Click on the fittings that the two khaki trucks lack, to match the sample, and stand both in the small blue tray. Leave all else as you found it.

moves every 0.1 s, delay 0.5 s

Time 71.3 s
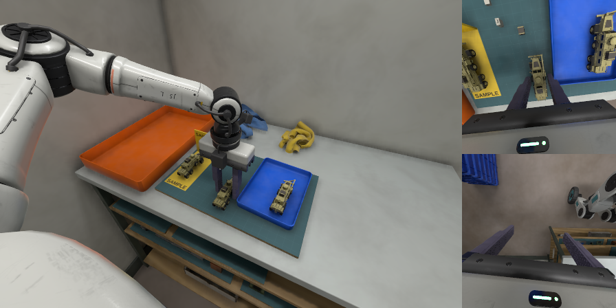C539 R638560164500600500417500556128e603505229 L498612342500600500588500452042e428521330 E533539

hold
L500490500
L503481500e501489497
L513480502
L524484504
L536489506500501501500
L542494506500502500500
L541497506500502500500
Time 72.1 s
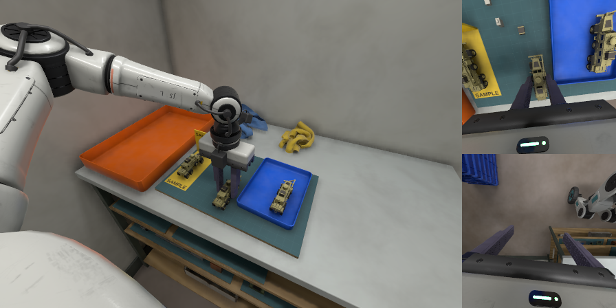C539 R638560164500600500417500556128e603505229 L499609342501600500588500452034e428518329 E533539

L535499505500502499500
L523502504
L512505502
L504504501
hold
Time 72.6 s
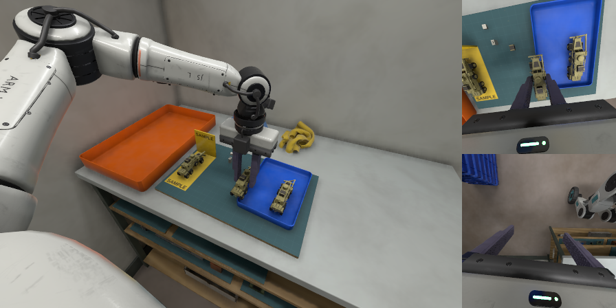C539 R638560164500600500417500556128e603505229 L515602344499600500587500450034e446516331 E533539

L500500500
hold
L500501500
L500507500
L499514499500501500500
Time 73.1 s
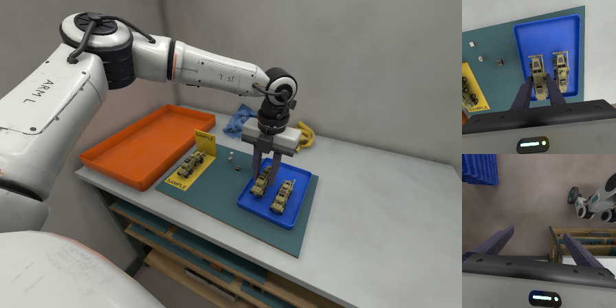C539 R638560164500600500417500556128e603505229 L524604345500600500586500449034e453518331 E533539

L499516499
L499514500500500500511
L500508500
hold
hold
hold
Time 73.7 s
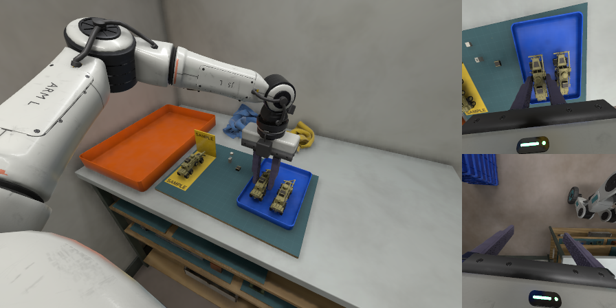C539 R638560164500600500417500556128e603505229 L524609345500600500585500448034e453520332 E533539

hold
hold
hold
L500490500
L500480499500500500504
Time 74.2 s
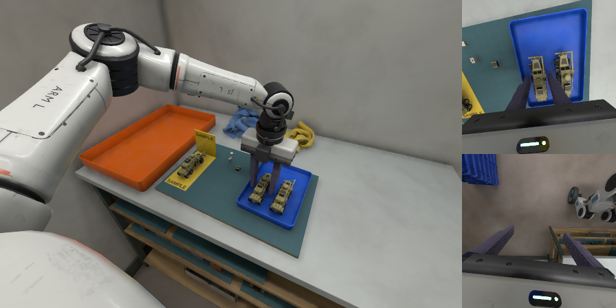C539 R638560164500600500417500556128e603505229 L524611345500600500586500448045e453521332 E533539

L497470495
L492465489500500500513e489479494
L487466482
L484470475500500501508
L483473473
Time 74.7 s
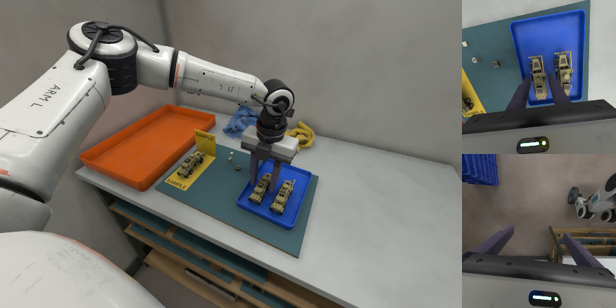C539 R638560164500600500417500556128e603505229 L524606345500600500586500448045e453519331 E533539

L484476475500500500504
L487482481
L491488488499500501500
L496494494
L499498498
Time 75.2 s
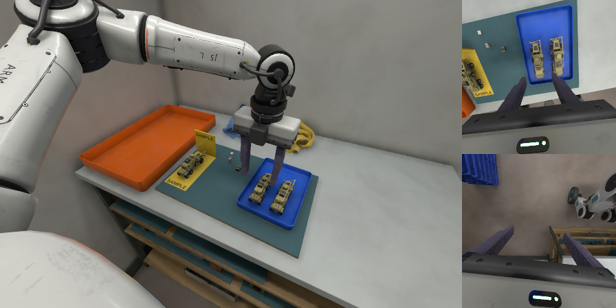C539 R638560164500600500417500556128e603505229 L517589335500600501586500448066e443509328 E533539

hold
hold
hold
hold
hold
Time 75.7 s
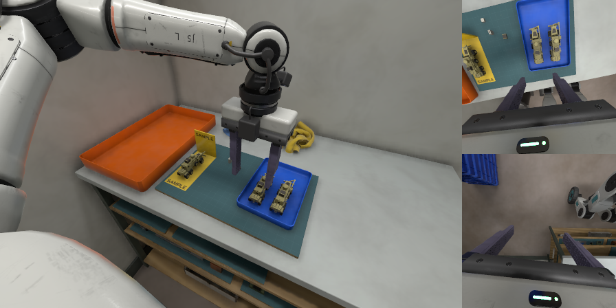C539 R638560164500600500417500556128e603505229 L513583329500600500586500448070e438506326 E533539

hold
hold
hold
hold
hold
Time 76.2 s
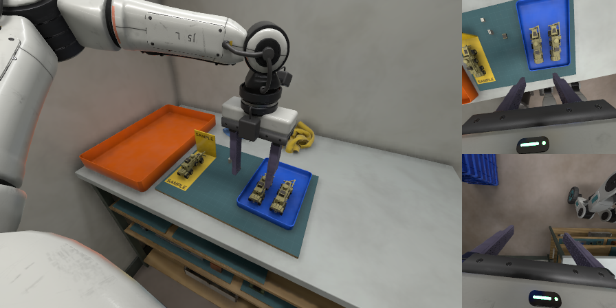C539 R638560164500600500417500556128e603505229 L513583329500600500586500448070e439506326 E533539

hold
hold
hold
hold
hold
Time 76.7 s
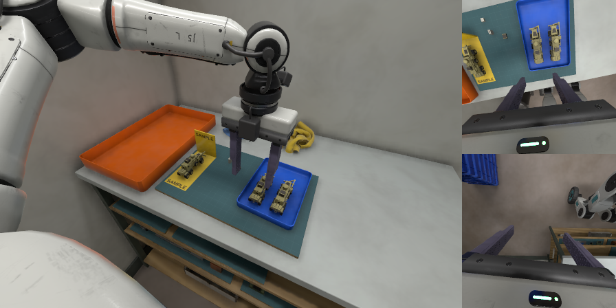C539 R638560164500600500417500556128e603505229 L513583329500600500586500448070e439506326 E533539

done
